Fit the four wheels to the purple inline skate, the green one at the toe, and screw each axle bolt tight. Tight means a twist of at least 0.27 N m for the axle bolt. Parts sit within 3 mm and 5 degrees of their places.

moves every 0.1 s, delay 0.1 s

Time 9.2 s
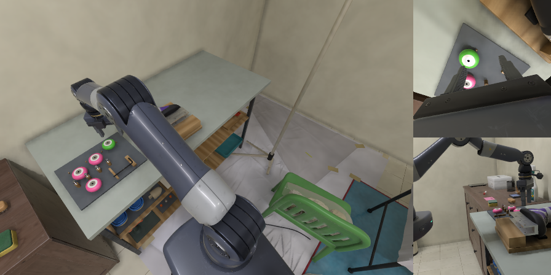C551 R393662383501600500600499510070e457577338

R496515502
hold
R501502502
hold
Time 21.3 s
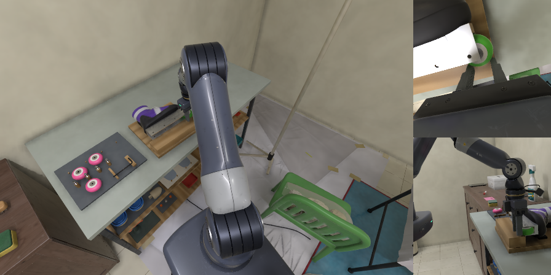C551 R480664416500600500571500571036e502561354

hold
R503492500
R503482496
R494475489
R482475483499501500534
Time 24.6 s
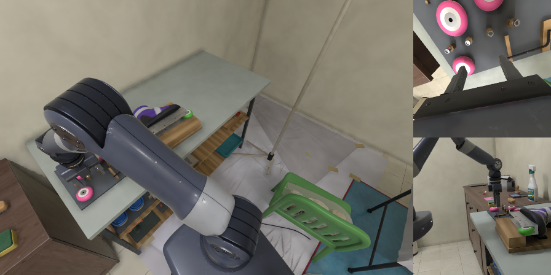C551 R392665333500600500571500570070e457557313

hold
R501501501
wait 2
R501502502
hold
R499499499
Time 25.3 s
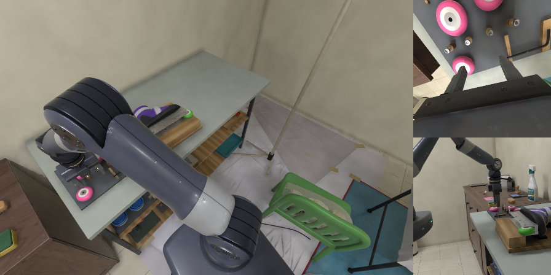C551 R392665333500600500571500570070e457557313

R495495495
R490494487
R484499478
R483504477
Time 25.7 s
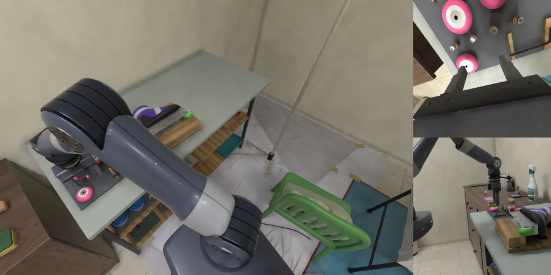C551 R389663329500600500571500570070e456557309

R488509484
R494509492
R498506498
hold
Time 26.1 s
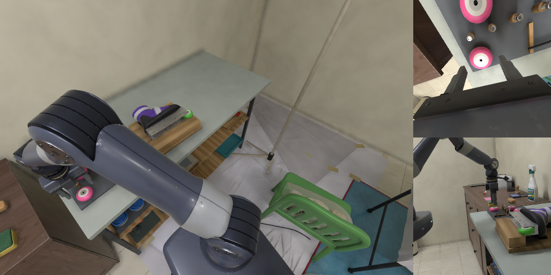C551 R384666322500600500571500570070e453559307

hold
R501513502
R501524501
R501527501500499500500
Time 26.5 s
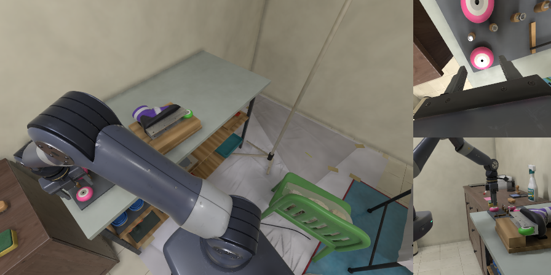C551 R384669322500600500571500570070e451561308

R500524501
R501515501
hold
hold
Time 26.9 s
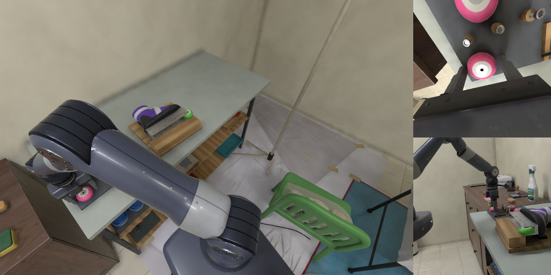C551 R385676322500600500571500571070e449564308

R500502502500500500477
hold
hold
hold
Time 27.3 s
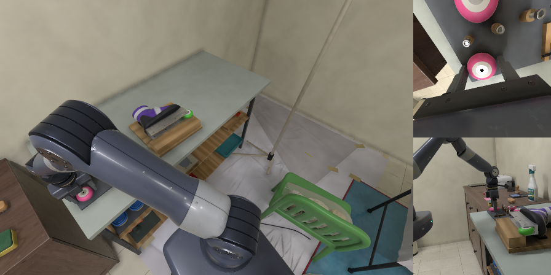C551 R384677322500600500571500571057e449564308

hold
hold
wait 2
R501490501
R502478502
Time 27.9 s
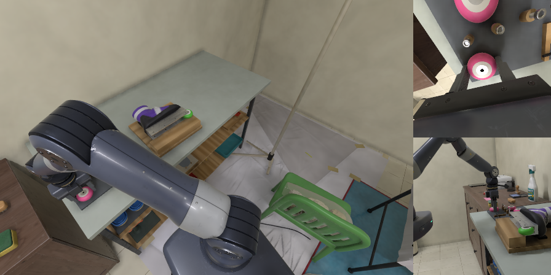C551 R384675322500600500571500571056e450563308

R507466507
R515463515
R526473526
R536487534
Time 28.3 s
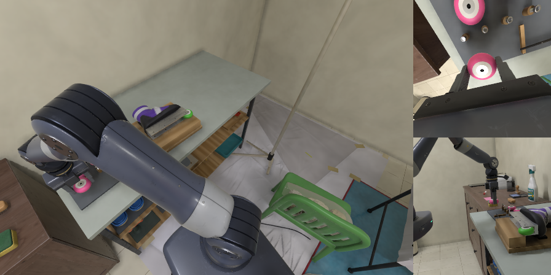C551 R391661328500600500571500571056e458554309

R540494538
R541495538
R541495539
R540495539
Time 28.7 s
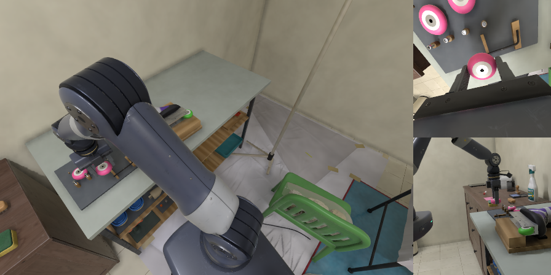C551 R408657344500600500571500571056e469548316

R540495538
R541495538
R541495538
R540496539
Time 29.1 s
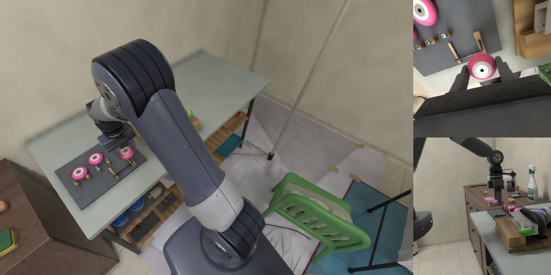C551 R425655360499600500571500571056e478545322

R541496539
R540496539
R540498538
R540501538
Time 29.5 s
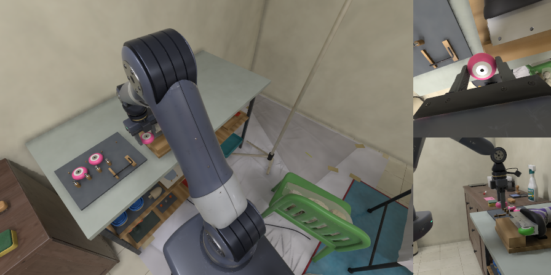C551 R443652376499600500571500571056e487544329

R541502539
R540501539
R540502539
R540504538
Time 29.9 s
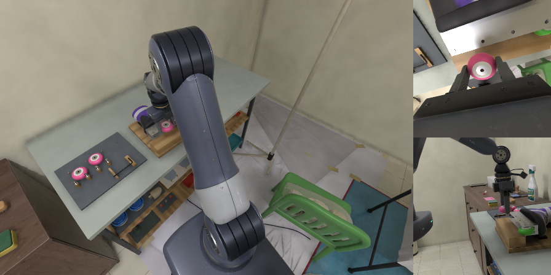C551 R460652392499600500571500571056e494547337

R535513534
R527523527
R515527515
R505524506
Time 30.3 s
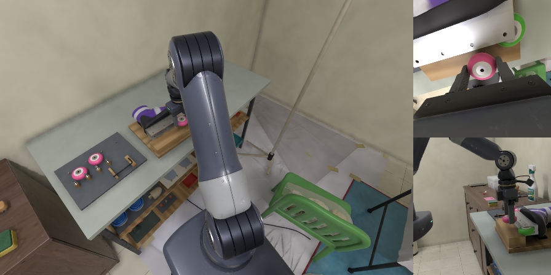C551 R472660403499600500571500571056e498553346

R500515502
hold
R499502502
hold
hold
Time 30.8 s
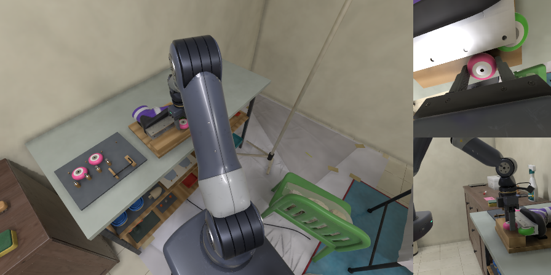C551 R472664403500600500571500571056e498555347

hold
hold
R499501502
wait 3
R500505501
R500507501499500500514
R500506502499500500510
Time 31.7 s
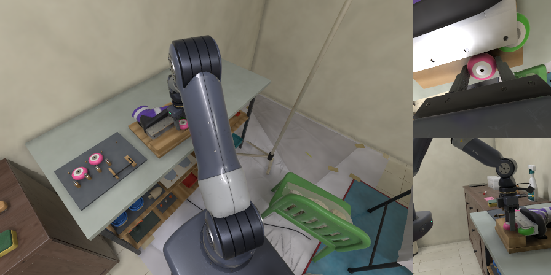C551 R472665403500600500571500571061e497555348

hold
hold
hold
hold
R506501494
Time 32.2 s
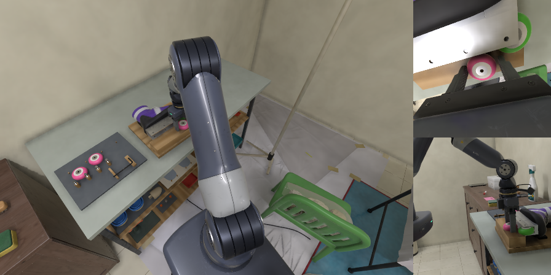C551 R472665403500600500571500571066e497555348

R513500487
R516499486
R514500488
R508500493
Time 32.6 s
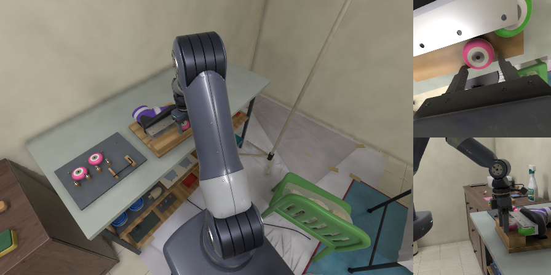C551 R477664397500600500571500571066e500551344

R503501499
hold
R500502502500500500470
hold
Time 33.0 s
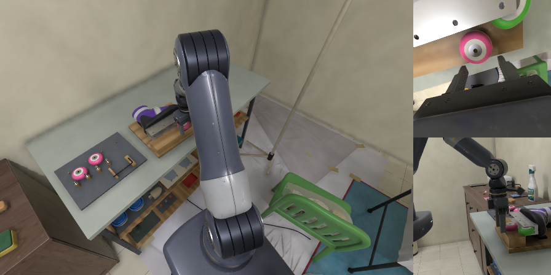C551 R478664397500600500571500571065e501550344

hold
hold
hold
hold
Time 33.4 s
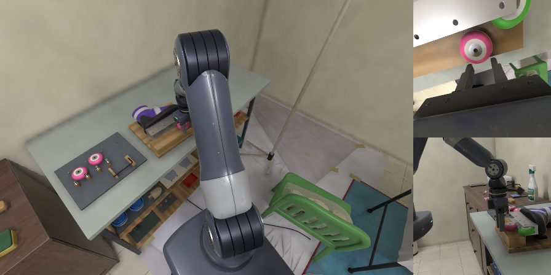C551 R478664396500600500571500571036e501550344

R499502503
R495502507
R491502511
R488502514
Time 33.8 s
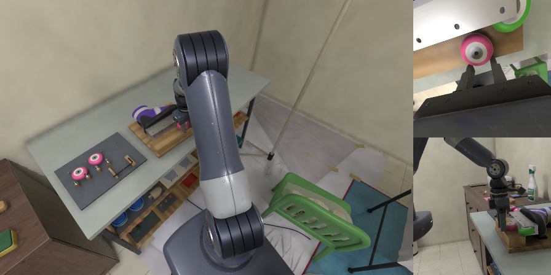C551 R476664399500600500571500571036e500552345

R487502515
R488502514
R489502512
R491502510
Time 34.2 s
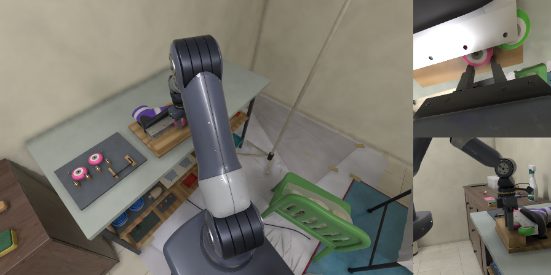C551 R471664403500600500571500571036e497555348

R494502508
R495502508
hold
hold
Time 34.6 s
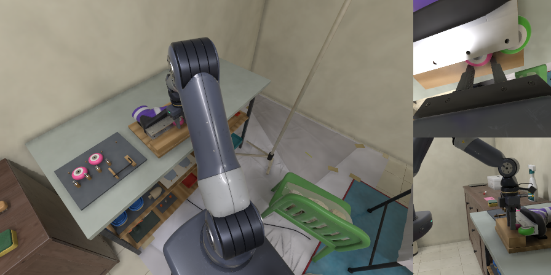C551 R470664404501600498571501570036e496556349

R495502509
R494502510502500501500
R494502511
R495502510
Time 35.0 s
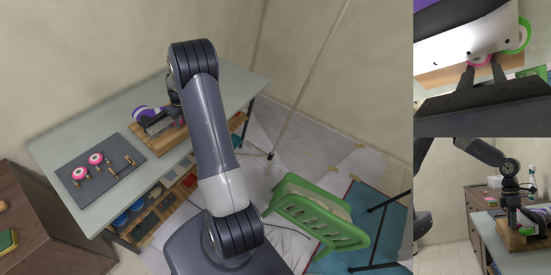C551 R470664405501600498571501570036e496557349

R495502510
hold
hold
hold
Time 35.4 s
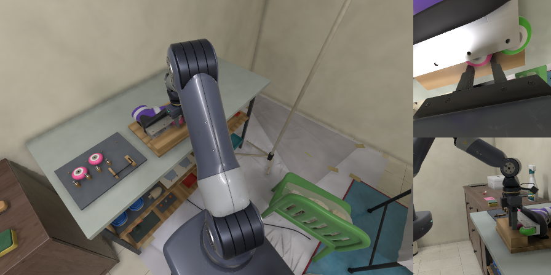C551 R469664405501600498571500570036e496557350

R496502509
R495502509
R494502510
R494502510
hold
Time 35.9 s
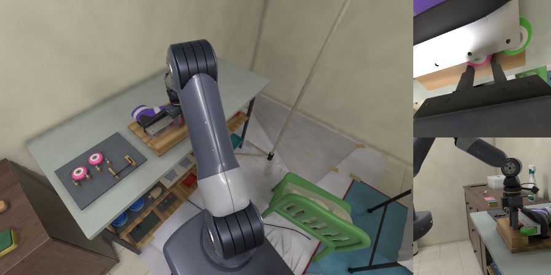C551 R468664406501600498571501570038e495558350

hold
hold
R498501509
R498501510
R498501510
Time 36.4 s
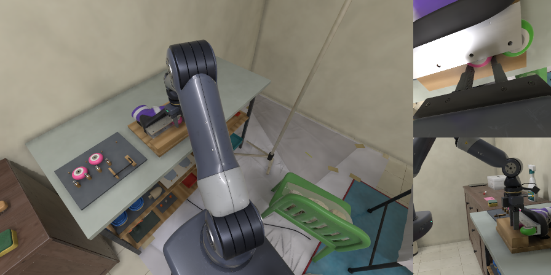C551 R468664407500600498571501571038e495558350

R498501510
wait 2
R498501510
R497502511
hold
